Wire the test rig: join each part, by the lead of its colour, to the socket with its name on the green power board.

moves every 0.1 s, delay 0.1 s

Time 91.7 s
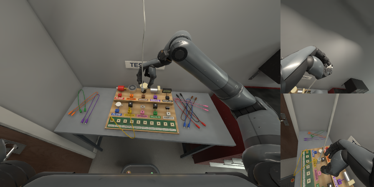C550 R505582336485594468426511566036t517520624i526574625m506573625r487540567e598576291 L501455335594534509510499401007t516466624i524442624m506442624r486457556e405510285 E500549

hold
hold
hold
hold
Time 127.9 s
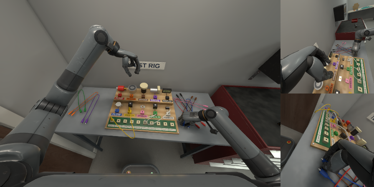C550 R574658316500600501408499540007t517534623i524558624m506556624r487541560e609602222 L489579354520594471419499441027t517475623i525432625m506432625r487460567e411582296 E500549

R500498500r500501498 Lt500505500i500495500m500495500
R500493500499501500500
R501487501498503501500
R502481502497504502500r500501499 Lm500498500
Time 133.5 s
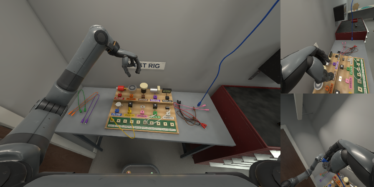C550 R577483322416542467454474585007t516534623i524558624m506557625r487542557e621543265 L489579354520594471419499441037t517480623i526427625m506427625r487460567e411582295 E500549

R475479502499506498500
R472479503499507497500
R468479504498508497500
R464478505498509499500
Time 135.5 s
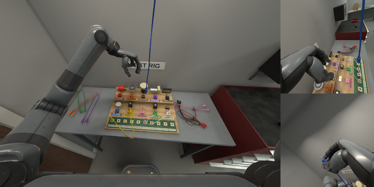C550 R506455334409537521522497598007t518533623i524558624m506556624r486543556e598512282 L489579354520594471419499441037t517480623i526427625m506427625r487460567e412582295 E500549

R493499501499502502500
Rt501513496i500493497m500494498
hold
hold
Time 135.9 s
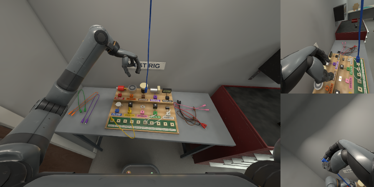C550 R503455334409534523524499597007t517533623i524558624m506556624r486543556e596511283 L489579354520594471419499441037t517480623i526427625m506427625r487460567e412582295 E500549

R500499499
R500499499
hold
hold
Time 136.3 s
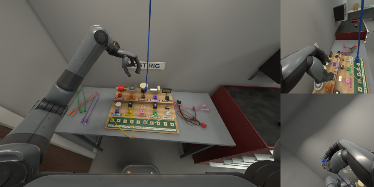C550 R503454334409534523524499597007t517533623i524558624m506556624r486543556e596511283 L489579354520594471419499441037t517480623i526427625m506427625r487460567e411582295 E500549

hold
L501500498
L506502491
L511505484
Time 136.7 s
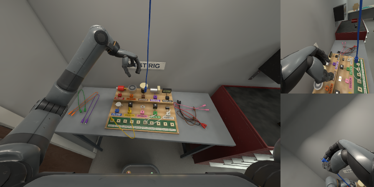C550 R503454334409534523524499597007t517533623i524558624m506556624r486543556e596511283 L489579353520594471419499441037t517480623i526427625m506427625r487460567e411582295 E500549

L515507476
L518508472
L517507474
L514506479
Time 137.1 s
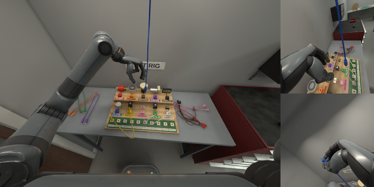C550 R503454334409534523524499597007t517533623i524558624m506556624r486543556e596511283 L496582343520594472419499441037t517480623i526427625m506427625r487460567e411586293 E500549

L508503488
hold
hold
Rt500512496i500494498
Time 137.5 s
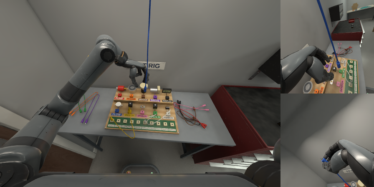C550 R503454334409534523524499597007t517533623i524558624m506556624r486543556e596511283 L499584339520594472419499441037t517480623i526427625m506427625r487460567e411588292 E500549

hold
L501500498t500497500i500503500m500503500
L507501490t500495500i500505500m500505500
L514503482m500505500
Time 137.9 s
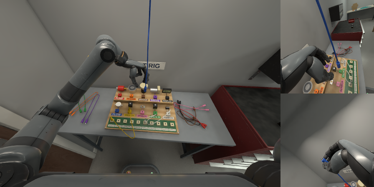C550 R503454334409534523524499597007t516533623i524558624m506556625r486543556e596511283 L499584338520594471419499441034t517479623i526428625m506428625r487460567e411588292 E500549

L514502482t500496500i500505500m500505500
L509500487t500497500i500505500m500505500
L504500493t500497500i500505500m500505500
L501500498500500499500t500497500i500505500m500505500
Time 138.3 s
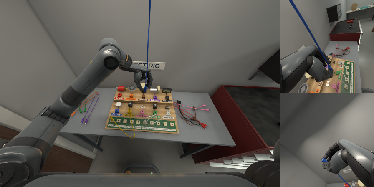C550 R503454334409534523524499597007t516533623i524558624m506556625r486543556e596511283 L504584332520594472419499441023t517474623i525435625m506434625r487460567e412590291 E500549

L500500501t500497500i500505500m500506500
Lt500497500i500505500m500506500
Lt500496500i500505500m500506500
Lt500496500i499505500m500506500
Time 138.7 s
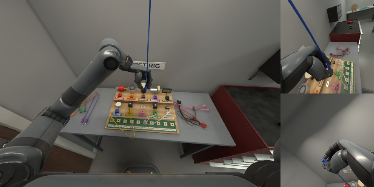C550 R503454334409534523524499597007t516533623i524558624m506556625r486543556e596511283 L505584332521594472419500441013t517470623i525441625m506441625r487460567e412590291 E500549

Lt500496500i499505500m500506500
Lt500499499i500502499m500501499
Lt501493498i500504498m500502498r500500498
Lt502487496i500506497m500504497r500500497
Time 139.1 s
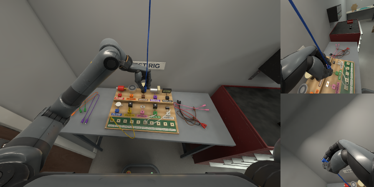C550 R503454334409534523524499597007t516533623i524558624m506556625r486543556e596511283 L505584332521594472419500441008t517469623i524443625m506447624r487460567e412590291 E500549

Lt502485495i499507497m500505497
Lt502486496i499509497m500505498r500500497
Li499511496m500503499r500500497
R501501499 L499498501m500501500r500500497
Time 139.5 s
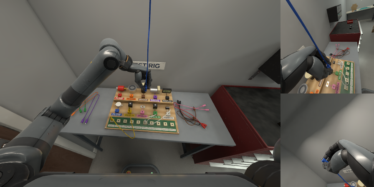C550 R503454334409534523524499597007t516533623i524558624m506556625r486543556e596511283 L505584332521594472419500441002t517465622i524442625m506451622r487460563e412590291 E500549

R503504498501498498500 L496496502501500500500i499513495r500500497
R507508497501495496500 L493492503502501499500
R511513495501492493500 L490486504504501498500r500499497
R514517493502490490500 L486481506505501498500
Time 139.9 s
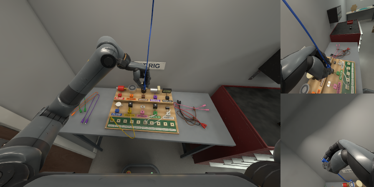C550 R505457333409538519519497598007t516533623i524558624m506556625r486543556e598512282 L502582333521594474419502442001t516465623i524442625m506452622r487460560e411589291 E500549

R517521492503488488500 L482477508506501498500
R518523490503487488500 L480475508507501497500r500499499
R518525490503486488500e515512490 L480473508507501496500
R517525490503485488500 L480473508508501497500
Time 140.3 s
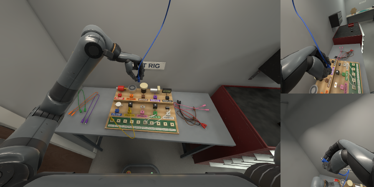C550 R512466330414551507503492600007t516533623i524558624m506556625r486543556e604517280 L496573336524595481418510443001t516465623i524442625m506452622r487459558e408587290 E500549

R517524490503485488500t502513496m500493496 L480473507508501497500t503487496i499513496m500500501r500499499
R517526491503485488500 L481473507508500497500
R515526492503485488500 L482473507508500497500
R514526492503485488500 L483472507508500496500
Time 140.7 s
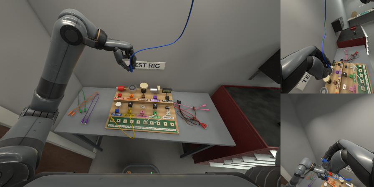C550 R520477325425565492479488597007t517533623i524558624m506556624r486543556e609523276 L487561340529595493419521446001t516465623i524442625m506452622r486458557e404584290 E500549

R513527492503485489500 L484472507508501496500
R512528492504484490500 L485472506509501496500
R511529493504484490500 L486471506509500496500t503492498i499511496m500497501
R509530493504484490500 L488470506509500496500
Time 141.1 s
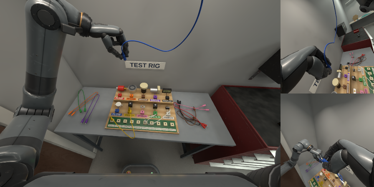C550 R527492321442579479453488587007t517533623i524558624m506556624r486543556e612528276 L479547343535593507420534450001t516465623i524442625m506452622r486457556e403581290 E500549

R507531494505484491500e504510499 L489468505510500496500
R506533494505484491500e505511497 L491468505510500496500
R504534494506484492500e504512499 L494467504511500496500
R502536495507484493500e504513499 L496465504511501496500
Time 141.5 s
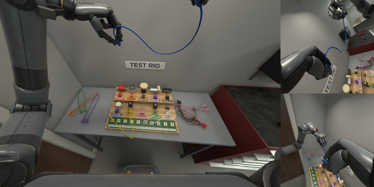C550 R530506318459587474432490573007t517533623i524558624m506556624r486543556e614533275 L475533346541589520422546456004t517466623i524443625m506449623r486457556e402576292 E500549

R499538496507484493500 L499463503512501495500
R496539497507484493500 L502463502512501495500
R493539499508484494500 L505463502512500495500
R490539501508484495500 L509463501512501495500
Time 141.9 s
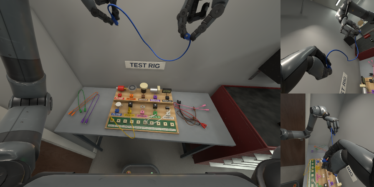C550 R530523316475594475416491553007t517533623i524558624m506556624r486543556e616540275 L475517348547581535425558467004t517466623i524443625m506449623r486457556e404571295 E500549

R486540502508484496500 L513462500512501495500
R483541503509484496500 L515462499512501495500
R481541504509483496500 L518462499513501495500t503490497m500501500e516486512
R479539506508483496500e490514516 L520463498513502495500t503489497
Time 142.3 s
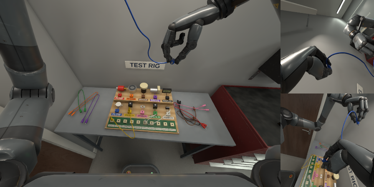C550 R524541318486598483405492529007t517533623i524558624m506556624r486543556e614548279 L481500348553570548429568479004t517466623i524443625m506449623r486457556e408564300 E500549

R477539507508484497500 L522463498512502495500t504488496i499511496m500502499
R475538508508484497500 L523465498512501495500t504486496
R475538508507483497500 L525466497512501495500t503486495i499512495m500502499
R476535508507484497500 L524467497512501495500
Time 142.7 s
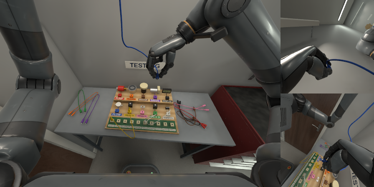C550 R514559322495600492400495503007t517533623i524558624m506556624r486543556e608555286 L491483348559556558434575494003t517466623i524443625m506450623r486457556e416557305 E500549

R479531508506486497500 L521472498510501496500
R483525506505489498500 L517477498508501497500
R488516504503493499500 L512485499506501498500
R493509502502496500500 L507491498
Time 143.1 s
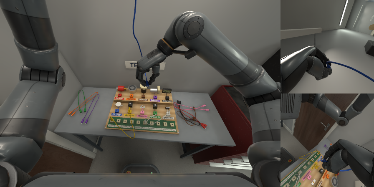C550 R506571325499600499401499485007t517533623i524558624m506556624r486543556e600561293 L500473348562546564437578505002t517465623i524443625m506451622r486457556e422551307 E500549

R497504500501498500500 L503496498501500499500
hold
L500501500
hold
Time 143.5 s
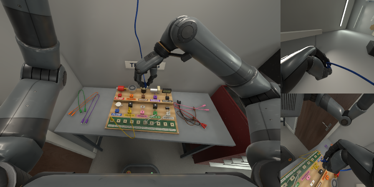C550 R504573325500600501402500481007t517533623i524558624m506556624r486543556e599562294 L501470348563543565439579507002t517466623i524443625m506451622r486457556e424550308 E500549

hold
Li499513495m500499500
Rt500510497i500496499m500495498
Rt500504499i500498499m500498499
Rt500499500i500501500m500501500
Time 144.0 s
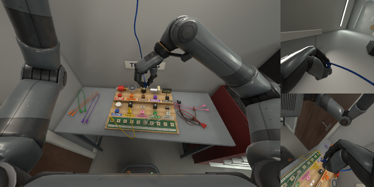C550 R504573325500600501402500481007t517533623i525558624m506556624r486543556e599562294 L501470348563543565439579507002t517465623i524443625m506451622r486457556e424550308 E500549

Rt500499500i500501500m500501500
Rt500498500i500502500m500502500
Rt500495500i501506500m500508500r500499503
Rt500489500i501511500m500514500r500499505
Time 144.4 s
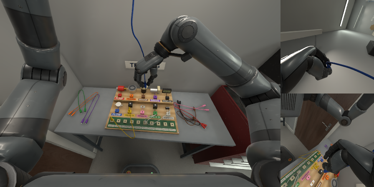C550 R504573325500600501402500481010t517532623i525559624m506557624r486543556e599562294 L501470348563543565439579507002t517465623i524443625m506451622r486457556e424550308 E500549

Rt500489500i501512500m500514500r500499505
Rt500493500r500499505
Rr500499505
Rr500499504
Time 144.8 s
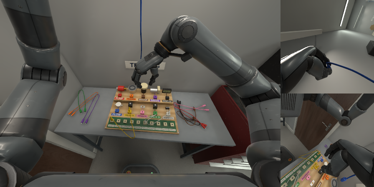C550 R504573325500600501402500481034t517521623i526571624m506572624r487542562e599562294 L501470348563543565439579507002t517465623i524443625m506451622r486457556e424550308 E500549

Rr500499503
hold
hold
hold
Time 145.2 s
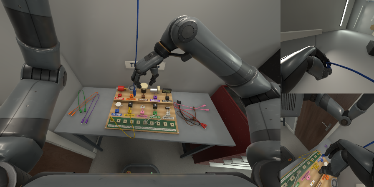C550 R504573325500600501402500481036t516520623i526573624m506573624r487540566e599562294 L501470348563543565439579507002t517465623i524443625m506451622r486457556e424550308 E500549

hold
R501500500
R505499501
R512498502
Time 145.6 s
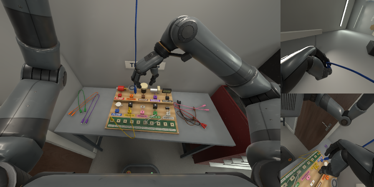C550 R505573325500600501402500481036t516520623i526573624m506573624r487540566e599562294 L501470348563543565439579507002t517465623i524443625m506451622r486457556e424550308 E500549

R523498504 Lt504487496m500499502
R533498506
R540497508
R545496509500501500500
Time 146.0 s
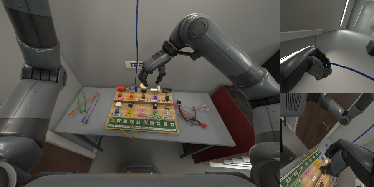C550 R514572327500600501402500481036t516521623i526573624m506573624r487540566e604562290 L501470348563543565439579507002t517466623i524443625m506451623r486457556e424550308 E500549

R540497511499504500500e518494481
R531499512497507500500
R519501514496510501500
R509503515495513501500
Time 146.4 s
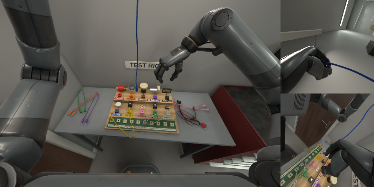C550 R529571331499600500401499485036t516521623i526573624m506573624r487540566e611561282 L501470348563543565439579507002t517466623i524443625m506451623r486457556e424550308 E500549

R502505515494515501500
R499506515494517501500
R498506516494518502500
R498505515494517502500
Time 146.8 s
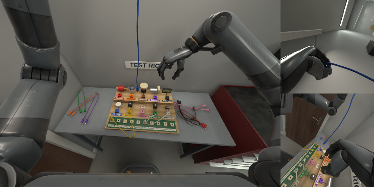C550 R533573338496599491400496509036t516521623i526573624m506573624r487540566e612561281 L501470348563543565439579507002t517466623i524443625m506451623r486457556e424550308 E500549

R498505515494517502500
R498505515494517502500
R498506515494517502500
R498506515494517502500
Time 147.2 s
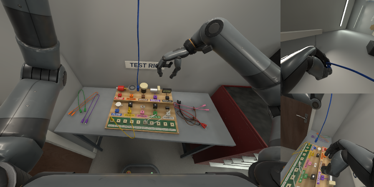C550 R532575345489598483406496535036t516521623i526573624m506573624r487540566e612561281 L501470348563543565439579507002t517466623i524443625m506451623r486457556e424550308 E500549

R498506515494517502500
R497505514495517502500
R492504511495514501500 Li499514495m500500499
R486503506496512501500
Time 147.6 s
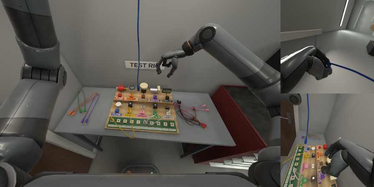C550 R531577351482596478417497556036t516521623i526573624m506573624r487540566e611562282 L501470348563543565439579507002t517466623i524443625m506451623r486457556e424550308 E500549

R480502502498509501500
R477502498499505501500e495499506
R480501496499503500500
R485500496
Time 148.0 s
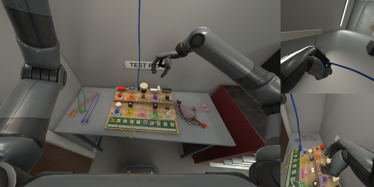C550 R522579353476594476427499569036t516521623i526573624m506573624r487540566e609562284 L501470348563543565439579507002t517466623i524443625m506451622r486457556e424550308 E500549

R492500497 Lt503486496m500499501
hold
hold
R500500500
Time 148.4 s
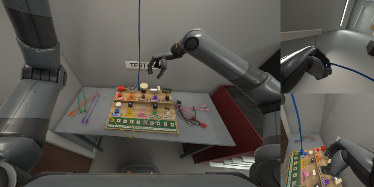C550 R518579351476594476428500570036t516521623i526573624m506573624r487540566e608562286 L501470348563543565439579507002t517466623i524443625m506451623r486457556e424550308 E500549

hold
R498500498
R489505490
R478511480
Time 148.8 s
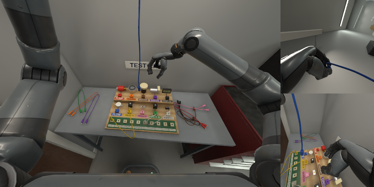C550 R518579351476594476428499570036t516521623i526573624m506573624r487540566e608562286 L501470348563543565439579507002t517466623i524443625m506451623r486457556e424550308 E500549

R472513475500499500500
R472513475
R483508484
R494503494
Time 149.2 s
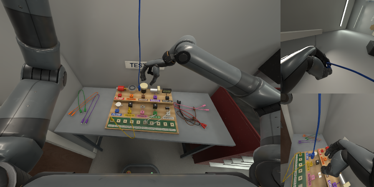C550 R509584343476594476428500569036t516521623i526573624m506573624r487540566e607565286 L501470348563543565439579507002t517466623i524443625m506451623r486457556e424550308 E500549

hold
hold
hold
R498500498i500501500
